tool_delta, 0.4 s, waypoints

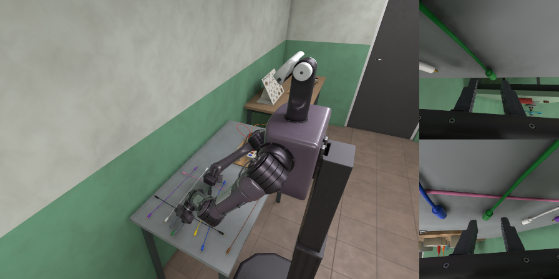R -4 1067 1142, 15 62 77, -98 -1 19, 36. L -236 1065 751, -61 61 -51, 64 0 -77, 36. Base. Camera 1095, -2 56 83, 100 4 0

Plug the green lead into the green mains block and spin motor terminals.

R510500509499500499478 L510500509500500500478 B500500500
